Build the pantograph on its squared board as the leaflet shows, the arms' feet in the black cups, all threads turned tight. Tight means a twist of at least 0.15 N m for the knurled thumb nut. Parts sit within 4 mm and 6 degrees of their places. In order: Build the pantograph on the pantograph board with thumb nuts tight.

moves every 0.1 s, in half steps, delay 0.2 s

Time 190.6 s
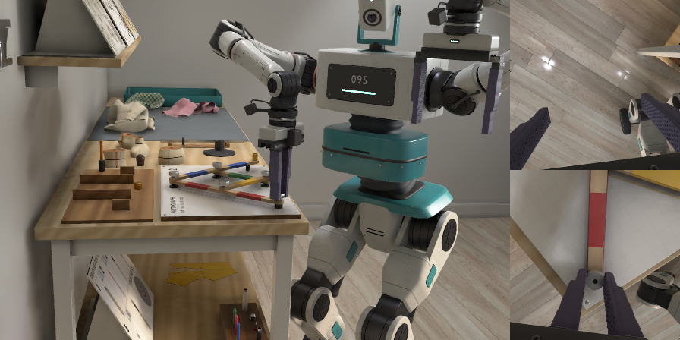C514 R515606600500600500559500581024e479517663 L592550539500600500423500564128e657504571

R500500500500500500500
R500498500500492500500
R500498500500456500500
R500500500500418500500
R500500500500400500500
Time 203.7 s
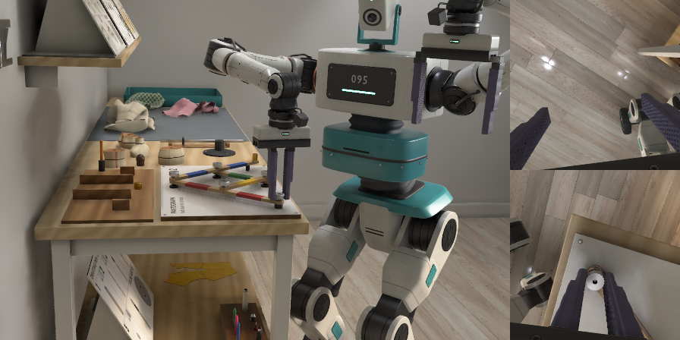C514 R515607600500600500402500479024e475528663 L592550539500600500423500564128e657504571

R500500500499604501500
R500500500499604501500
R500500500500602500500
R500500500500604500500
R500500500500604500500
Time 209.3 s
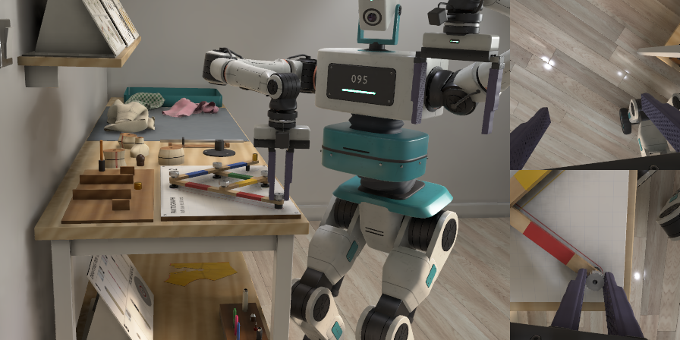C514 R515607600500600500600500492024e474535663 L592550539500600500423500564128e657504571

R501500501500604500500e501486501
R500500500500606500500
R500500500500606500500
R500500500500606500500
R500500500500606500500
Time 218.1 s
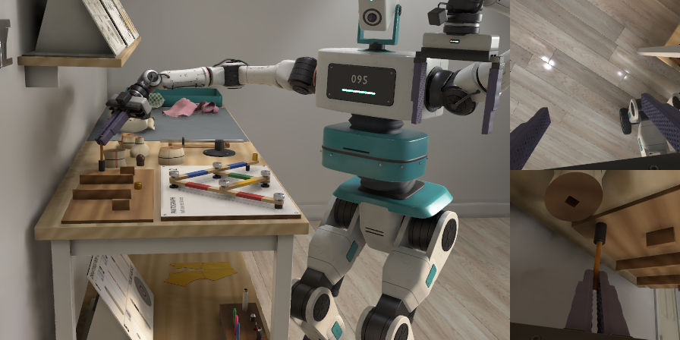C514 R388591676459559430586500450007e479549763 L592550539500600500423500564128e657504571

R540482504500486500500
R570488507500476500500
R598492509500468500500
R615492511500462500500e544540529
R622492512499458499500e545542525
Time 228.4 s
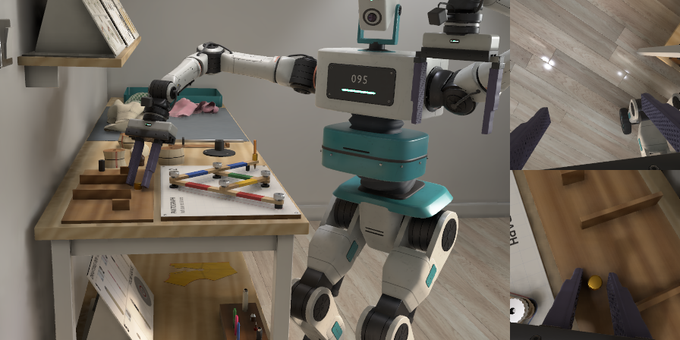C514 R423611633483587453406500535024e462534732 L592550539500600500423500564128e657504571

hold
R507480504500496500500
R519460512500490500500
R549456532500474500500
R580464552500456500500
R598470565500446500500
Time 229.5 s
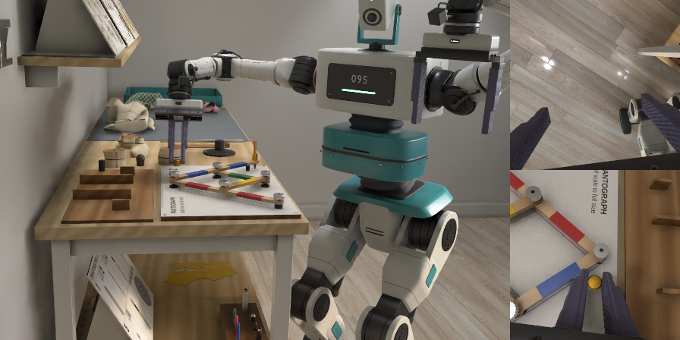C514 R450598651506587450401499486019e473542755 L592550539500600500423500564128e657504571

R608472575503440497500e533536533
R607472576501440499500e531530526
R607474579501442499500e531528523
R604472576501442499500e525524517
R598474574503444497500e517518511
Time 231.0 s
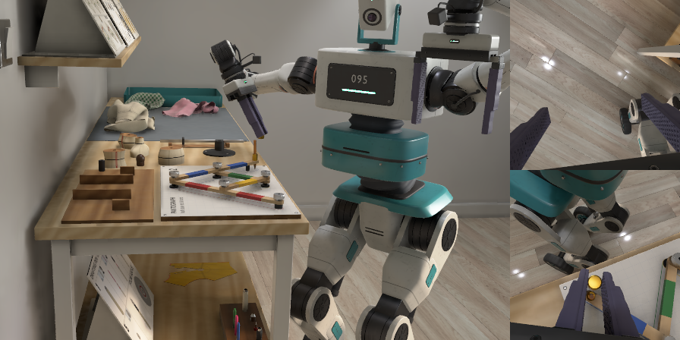C514 R505586692547587482465500406019e490558770 L592550539500600500423500564128e657504571

R490502505
R490502505
R489502503
R489502503e503490506
R490502505
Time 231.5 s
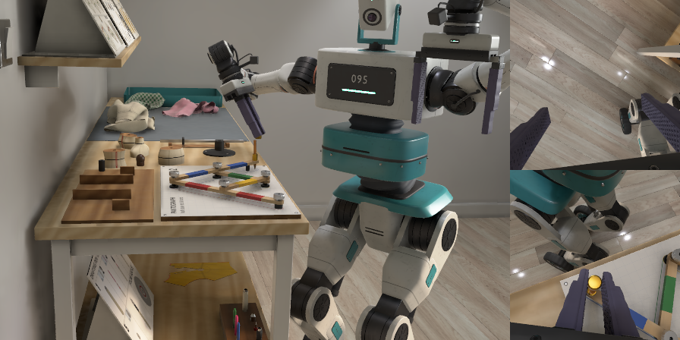C514 R502586693547587482465500406019e491559771 L592550539500600500423500564128e657504571

R493504505
R496506502
R500508500
R500510500
R500510500
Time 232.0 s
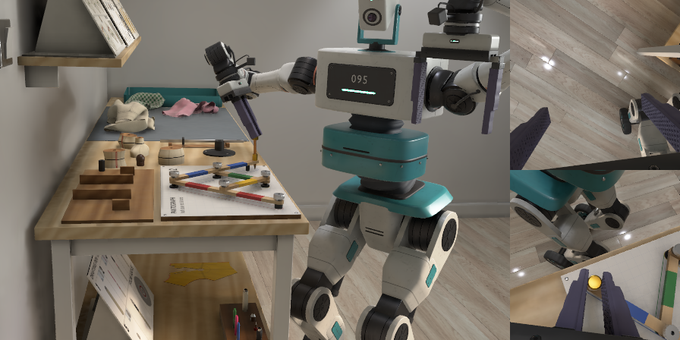C514 R500588694547587482465500406019e492558772 L592550539500600500423500564128e657504571

R500508500
R500508500
R500508500
R500506500
hold
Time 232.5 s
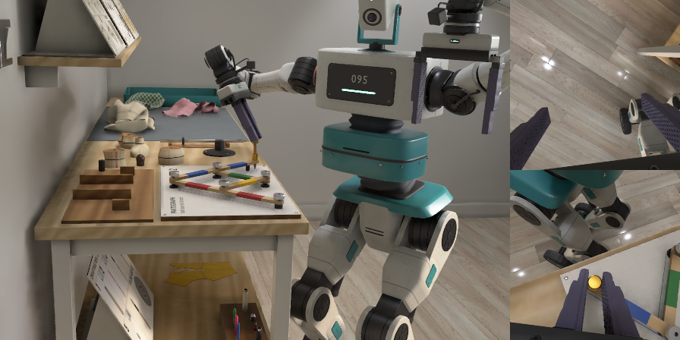C514 R501590694547587482465500406019e492558772 L592550539500600500423500564128e657504571

hold
R500498497
hold
R499498499
R499498499500500500510
hold
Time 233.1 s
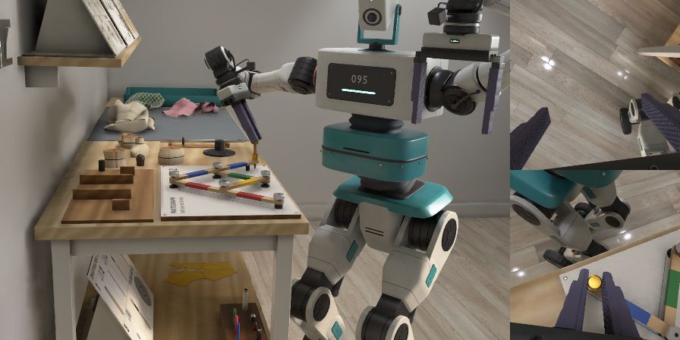C514 R501591693547587482465500406019e492558772 L592550539500600500423500564128e657504571

hold
hold
hold
hold
R499482501
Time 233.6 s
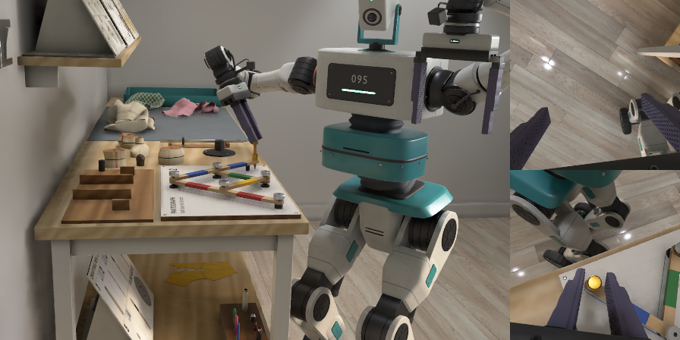C514 R500590693547587482465500406029e492557772 L592550539500600500423500564128e657504571

R496462502
R490440502
R485426505
R481422509
R478426509
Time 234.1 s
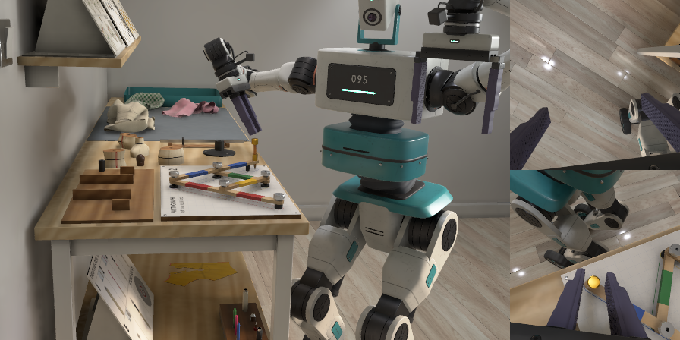C514 R499583694546587482465500406029e489556770 L592550539500600500423500564128e657504571

R479440508501500499500
R485460505e488468495
R494480503e500472503
R500494500e500488500
hold
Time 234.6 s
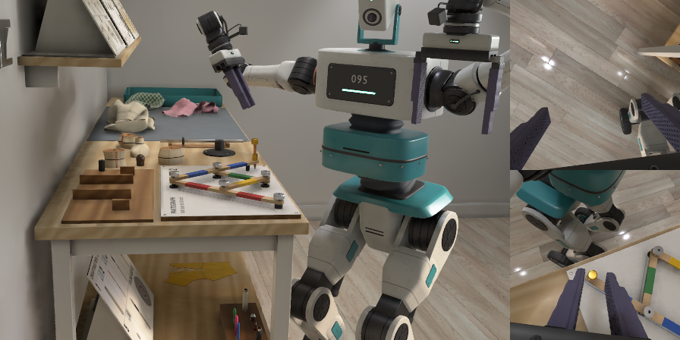C514 R494565696546587482465500406029e483548767 L592550539500600500423500564128e657504571

hold
hold
hold
hold
hold
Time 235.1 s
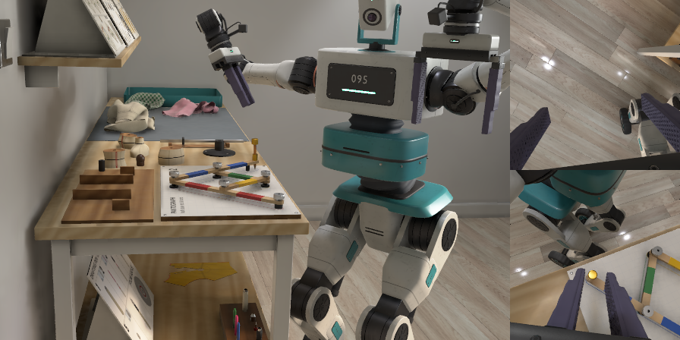C514 R494564696547587483465500406029e483547767 L592550539500600500423500564128e657504571

hold
hold
hold
hold
hold
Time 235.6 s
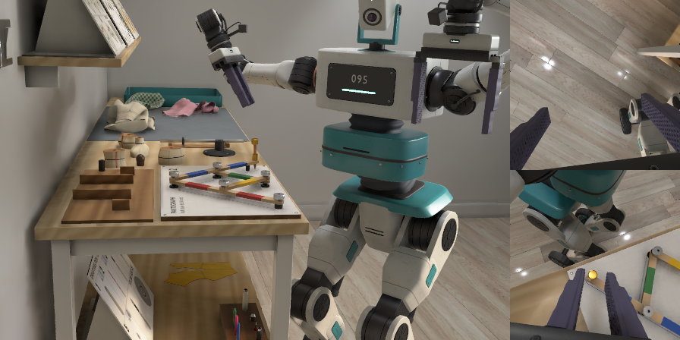C514 R494564696547587483465500406029e483547767 L592550539500600500423500564128e657504571

done
